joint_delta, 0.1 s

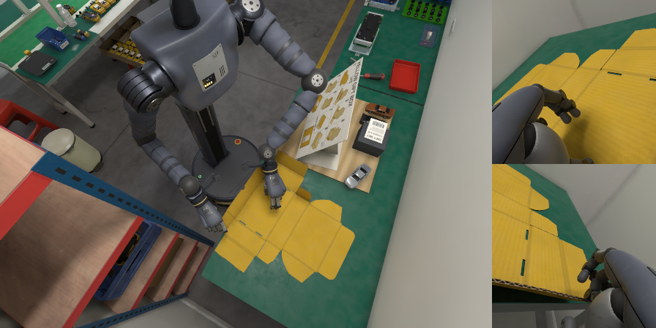R joints -25 13 8 118 3 -42 17, 417 -323 838, 28 -3 -96, 94 -21 28, 30, tips 16 16 107, 16 78 108, 6 44 75, -10 40 66, -22 39 59. L joints 66 9 -116 88 5 -48 107, 492 -107 830, 11 -24 -96, -91 37 -20, 54, tips 15 -13 125, 24 -81 125, 6 -81 125, -10 -40 66, -21 -39 59. Torso joints 791. Base. Camera 648 -331 1815, -32 26 -91, 72 70 -6

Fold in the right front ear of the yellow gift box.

R507501499491459497531501t500500501i500500500m500500500r500500499l500500500 L479494502471481515503499t501500500i500500500m500500500l500500500 B500500500
